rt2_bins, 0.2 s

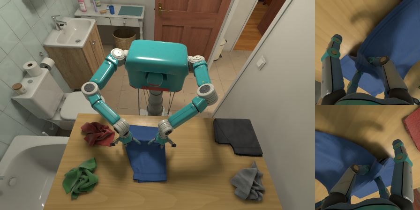R 546 -135 907, 6 7 -100, -100 -2 -6, 2, tips 0 2 119, 76 0 122, 0 18 119, -77 0 122. L 528 75 909, 7 -7 -99, 98 17 6, 3, tips 0 8 121, 76 0 122, 0 -9 118, -76 0 122. Base. Camera 892 47 1881, -57 -2 -82, -9 99 4

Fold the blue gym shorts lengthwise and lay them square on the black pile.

0 128 128 131 128 127 128 255 128 128 128 128 128 128 128 128 128 128 128 128 128 128 131 129 127 127 255 128 128 128 128 128 128 128 128 128 128 128 128 128 128 128
